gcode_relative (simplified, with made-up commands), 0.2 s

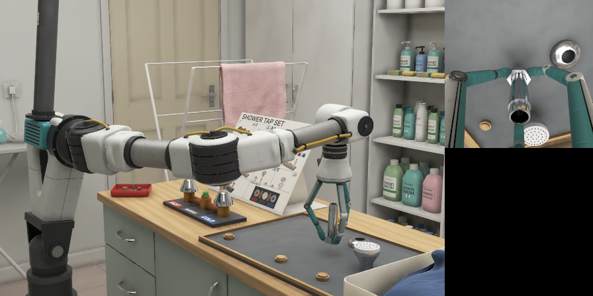R 516 -571 930, 0 1 -100, 60 -80 0, 29, tips 0 -21 198, 18 11 199, -18 11 199. Base. Camera -575 -1607 1430, 58 79 -18, 81 -59 -1

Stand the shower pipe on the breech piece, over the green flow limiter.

G91 G1 X-1.8 Y30.2 Z20.8 A-0.3 B0.3 C3.3 S14.2
